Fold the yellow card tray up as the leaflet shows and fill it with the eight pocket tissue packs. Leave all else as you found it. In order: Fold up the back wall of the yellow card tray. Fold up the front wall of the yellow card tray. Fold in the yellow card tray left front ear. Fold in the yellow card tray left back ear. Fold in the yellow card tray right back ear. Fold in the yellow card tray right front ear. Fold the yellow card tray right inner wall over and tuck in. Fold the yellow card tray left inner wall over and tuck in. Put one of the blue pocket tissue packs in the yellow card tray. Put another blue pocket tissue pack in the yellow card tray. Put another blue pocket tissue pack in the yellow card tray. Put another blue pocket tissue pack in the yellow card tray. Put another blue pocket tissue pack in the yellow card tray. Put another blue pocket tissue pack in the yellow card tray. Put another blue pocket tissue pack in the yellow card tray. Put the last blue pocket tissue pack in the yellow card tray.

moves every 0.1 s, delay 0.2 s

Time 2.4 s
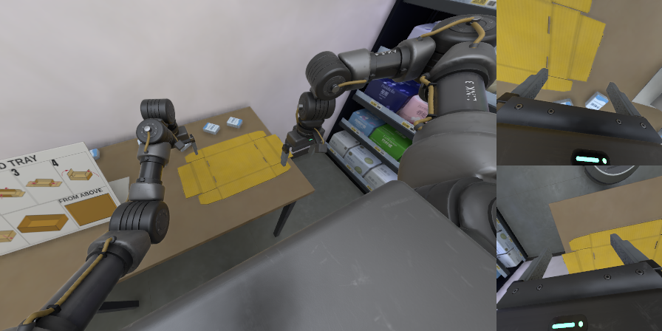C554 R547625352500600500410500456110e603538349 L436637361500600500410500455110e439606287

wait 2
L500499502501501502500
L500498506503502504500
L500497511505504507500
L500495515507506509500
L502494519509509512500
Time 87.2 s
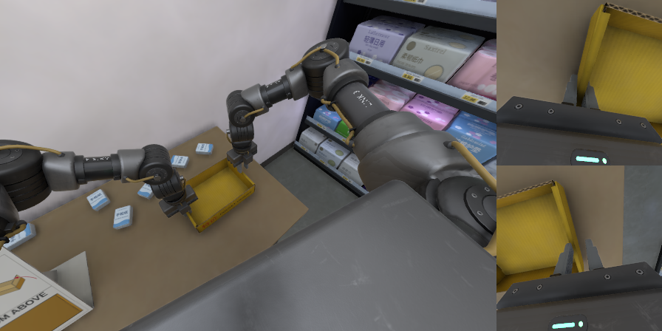C553 R497652360500600501577499564024e549552363 L443665317499600500577501563009e398564293

L500513500
hold
hold
hold
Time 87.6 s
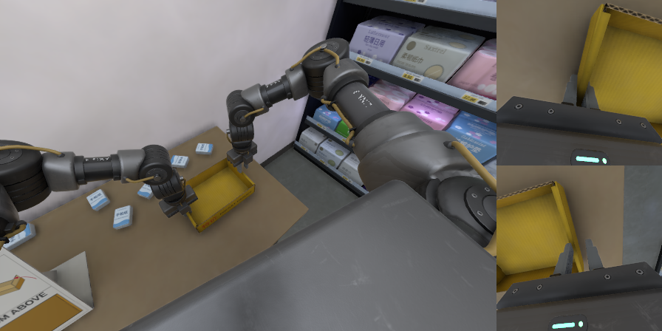C553 R497652360500600501577499564024e549552362 L443665317499600500577501564009e398565293

L500514500
L500515500
L499516500
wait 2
L499515499
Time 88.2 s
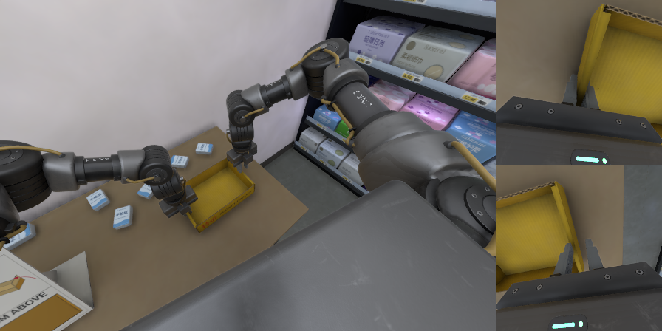C553 R497652360500600501577499564024e549552363 L443665317499600501577500564010e398565293

hold
hold
L499513499499500499514
L500511499
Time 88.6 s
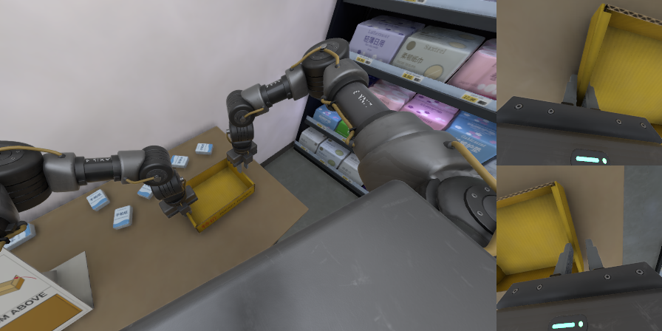C553 R497652360500600501577499564024e549552362 L443665317499600501577500564010e398565293

L500508500
L500497502
L500490501e501489502
L500481501
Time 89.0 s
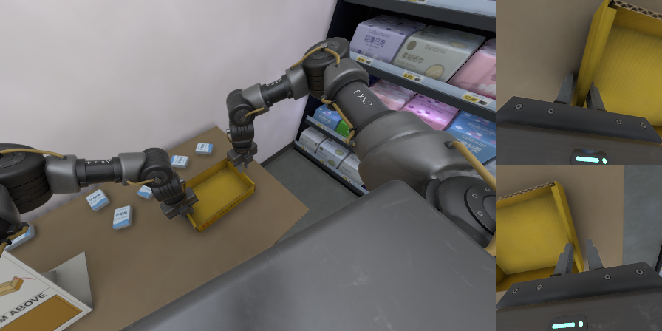C554 R497652359500600501577499564024e549552362 L444667316500600500577500564023e398566292

L500470501
L499464500
L498465500
L496472499
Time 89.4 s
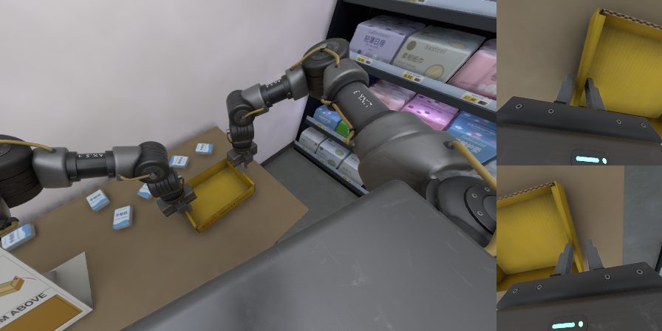C554 R497652359500600501577499564025e549552362 L444661316499600500577500564024e397561293

L495486496
L493499494
L494509496
L496513499
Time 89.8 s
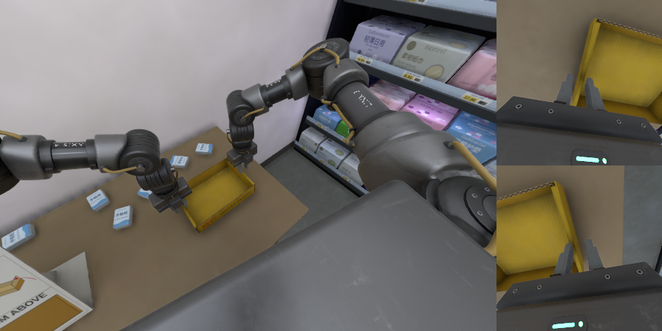C554 R497652359500600501577499564025e549552362 L442650315499600500577500564024e394553292

L499514501
L499516500
L498516500
L498515500
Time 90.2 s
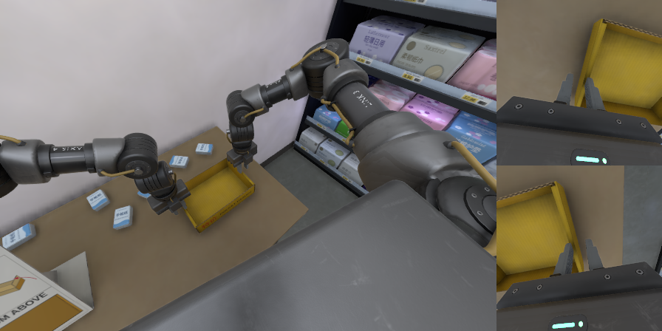C553 R497652360500600501577499564024e548552362 L441652314500600501577499564023e393555291

L498509500
L498504500
L498502500
hold
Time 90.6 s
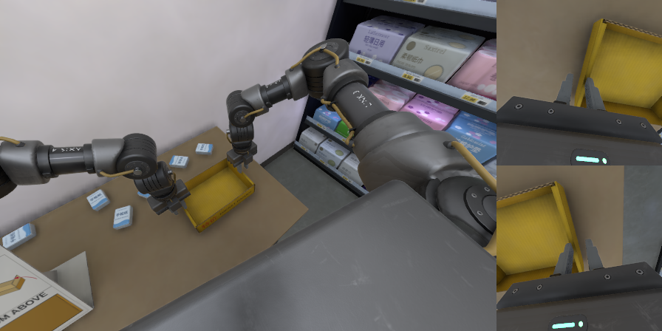C553 R497652360500600501577499564024e548552362 L441652314501600501577499564024e392555291

hold
R501497501500500499540 L499494501499500501540
R501488501500500499540 L499485501499500501540
R500479501500500499540 L500478501500500500540
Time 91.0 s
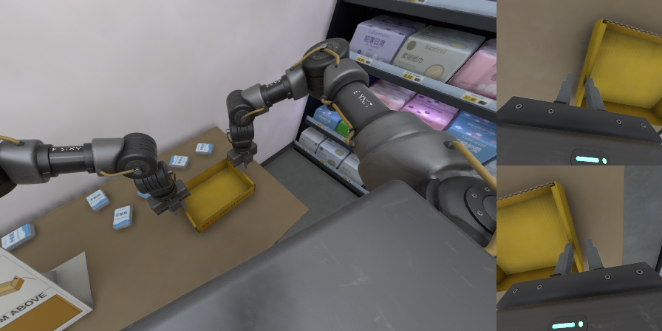C554 R497652359500600501577499564025e549552362 L441652314500600500577500564024e393555291

R500476499500500500540 L501477500500500500540e499481499
R500483498500500500528 L501484498500500500527e502486500
L500493499
hold
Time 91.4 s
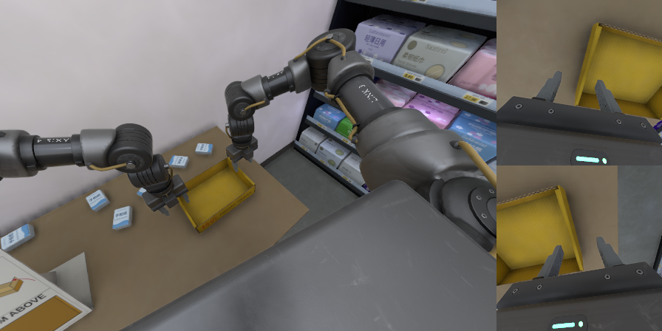C554 R497644359501600501577499564069e550547361 L441644314500600500577500564070e392549290

hold
hold
hold
hold
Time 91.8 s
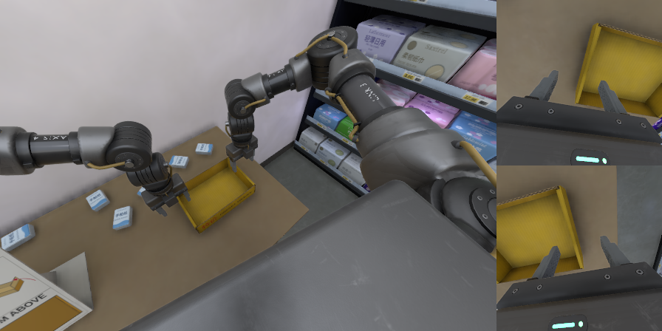C554 R497644359501600500577499564076e550547361 L441643313500600500577500564076e393548290

hold
hold
R500500499
R501499498 L500500499
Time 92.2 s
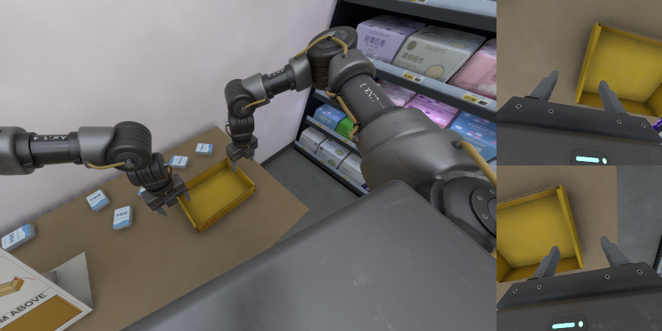C554 R497644359501600501577499564076e550547361 L441643313500600500577500564076e392548290

hold
L500500499
hold
hold
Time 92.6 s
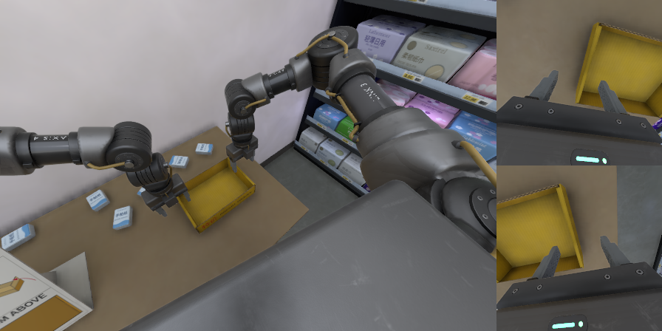C554 R497644358501600501577499564076e550546361 L441643313500600500577500564076e392548290

R500501500 L500501500
hold
R500501499e498499500 Le502498501
Re498498500 Le501498501
Re497496500 L500501500e501496502
Re497496500 Le502497501
Re496493500 Le502494501
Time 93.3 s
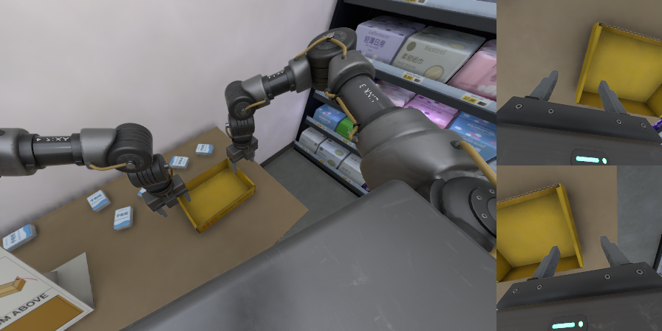C554 R497646358501600501577499564076e550548361 L441645313499600500577501564076e393549290

Re496494500 Le502496501
Re497494499 Le502496501
R500501500e497495499 Le503496501
Re496493499 Le503494500
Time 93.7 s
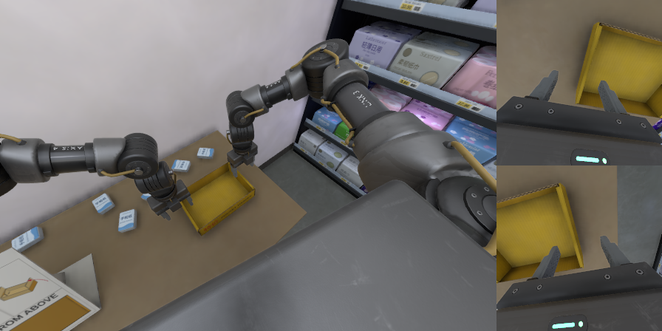C554 R497653358501600500577499564076e549553361 L441653313500600500577501564076e393555290

R500500500e496493498 Le503493500
Re496493498 Le503494500
Re497495499 L500499500e502496499
Re498496499 Le502496500
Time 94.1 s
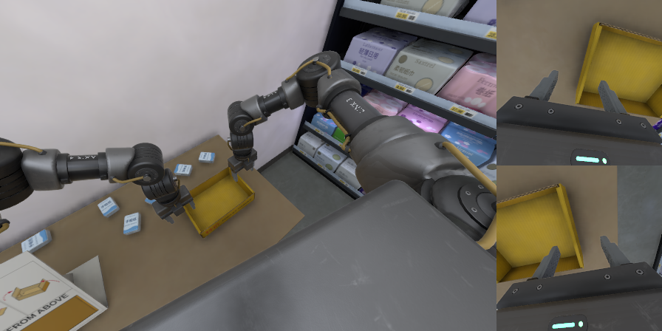C554 R497661358501600500577499564076e547558361 L441661313500600500577501564076e395560291

hold
R500499500e499497500 L500499500e501497500
hold
hold
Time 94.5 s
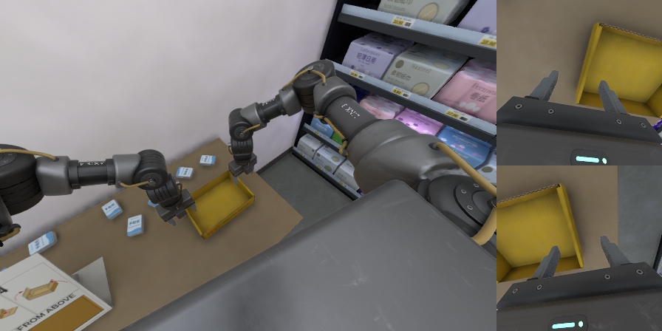C554 R497668358501600500577499564076e546563360 L441667313499600500577501564076e395565291

hold
hold
L493501504500505500500
L485503510500511500500
L472505518500519500500
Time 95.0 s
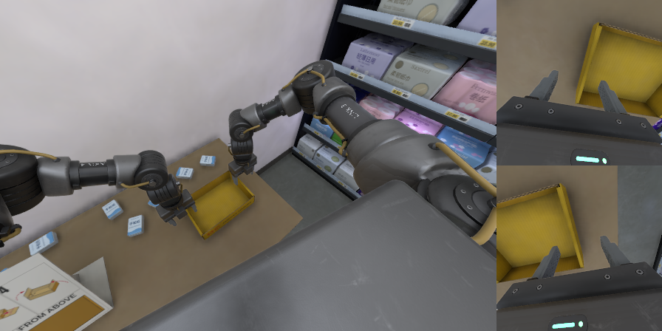C554 R497668358501600501577499564076e546563360 L441668313500600500577500564076e395565291

L462507525500526500500
L454509530500532500500
L450510533500535500500
L449509535500536500500
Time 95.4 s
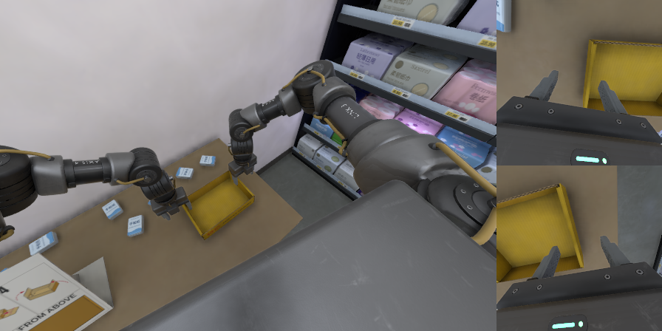C554 R497668358501600501577499564076e546563360 L432669319499600500589501546076e393564289

L449508535500536500500e503506501
L452508533500534500500e506513501
L456509529500531500500e509518501
L465508523501525500500e510516503
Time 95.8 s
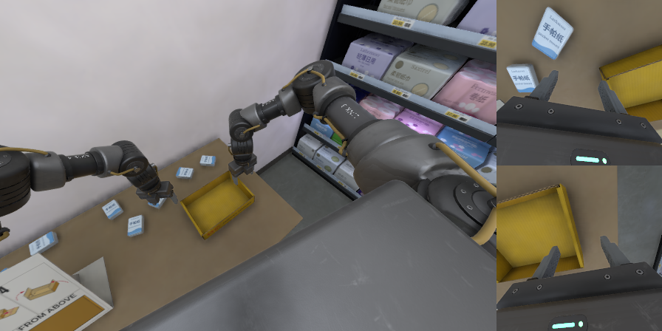C554 R497668358501600501577499564076e546563360 L413673332500600499600500502076e393564289

L475505516501518500500e509514504
L488502509500510501500e507509501
Le504505500
L500500500
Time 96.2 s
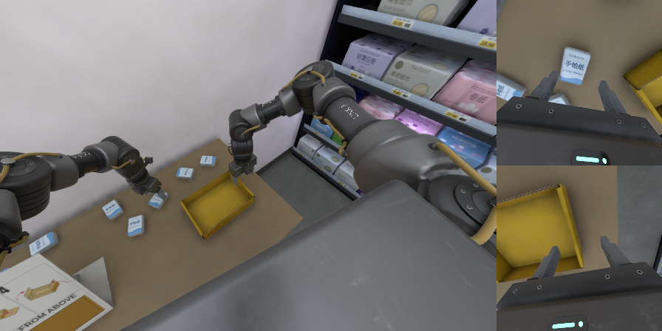C554 R497668358501600501577499564076e546563360 L400676340500600500596500471076e397570290

hold
hold
hold
L499508500500500500497
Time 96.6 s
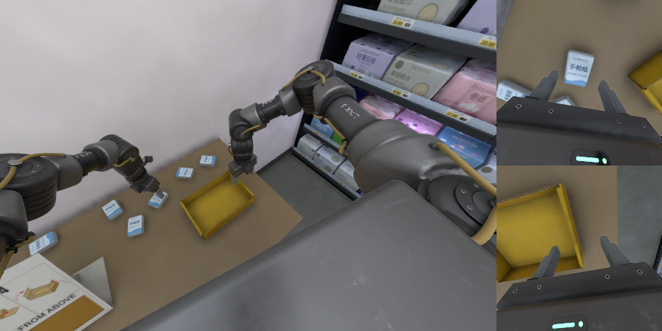C554 R497668358501600501577499564076e546563360 L398676342499600499594501465076e397571291

L498517500500500500496e508518498
L498528500
L498533501
L498531500501500500497
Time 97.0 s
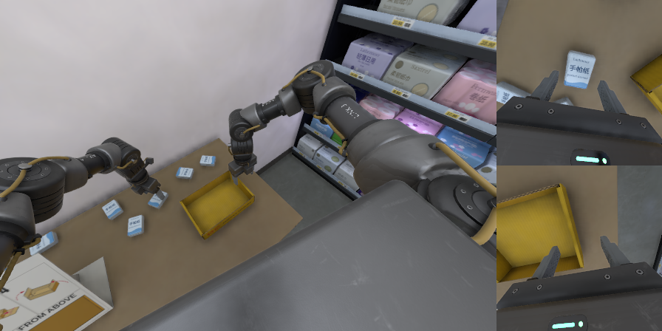C554 R497668358501600501577499564076e546563361 L398679342499600499594501465074e399574291

L500523500
L500512500501500500497
hold
L499501500500500500497
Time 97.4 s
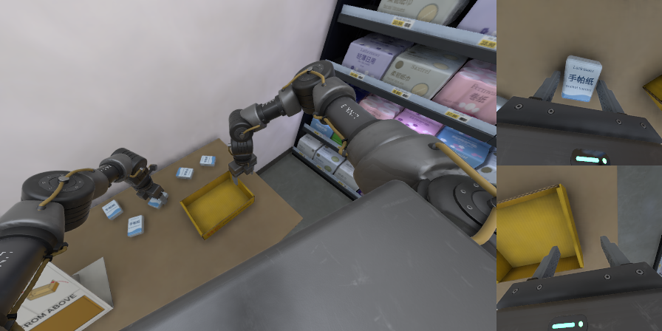C554 R497668358501600501577499564076e546563360 L397691342499600500594500465066e406585290

hold
L500500500500500500497
hold
L500499500500500500497
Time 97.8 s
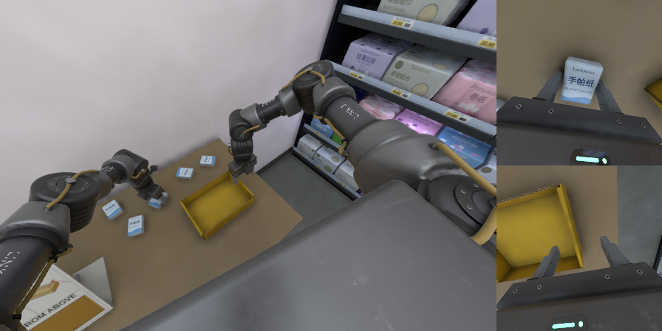C554 R497668358501600501577499564076e546563360 L397691342500600500594500465060e407586291

hold
L500500499500500500497
hold
L500500500
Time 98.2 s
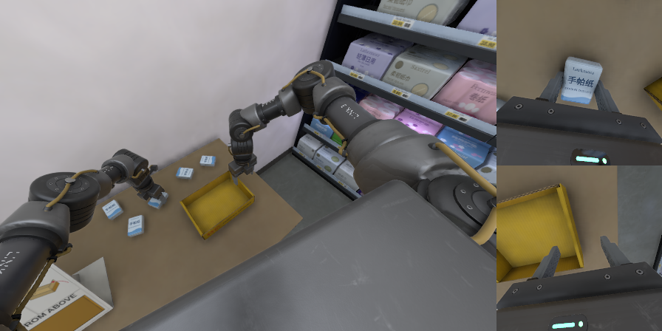C554 R497668358501600501577499564076e546563360 L397691342500600500594500465054e407586291

hold
hold
hold
hold
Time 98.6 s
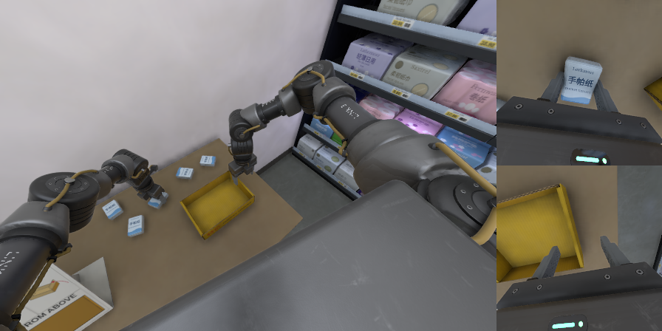C554 R497668358501600501577499564076e546563360 L397691342500600500594500465054e407586291

L500499500
L500492500
L500483500
L500471500
L503462499500499500500
L511459498500494500500
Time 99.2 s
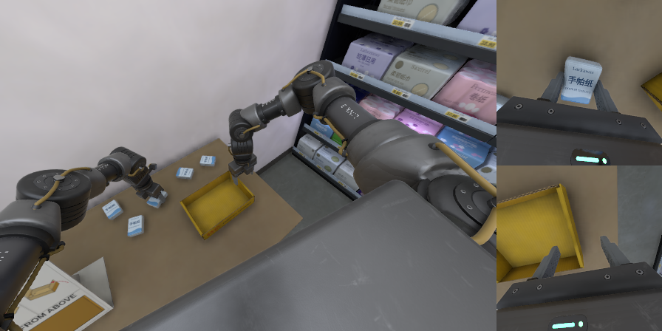C554 R497668358501600501577499564076e546563360 L397687342499600500594501465054e405584290

L524462497500487500500
L541474495500478500500
L553486494499471500500
L561496493499467500500
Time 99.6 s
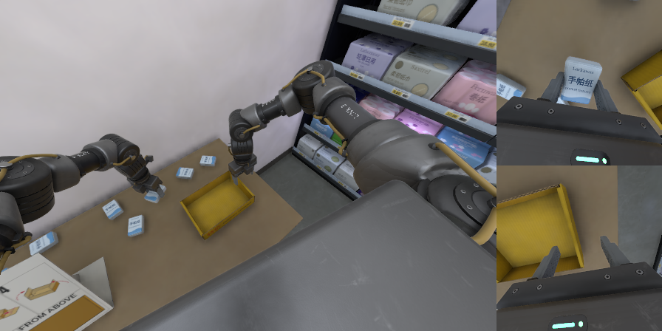C554 R497668358501600501577499564076e546563361 L403673341499600501597501475054e396572290

L563500493500466500500
L562501493500466500500
L562501492500465499500
L558500493500467500500
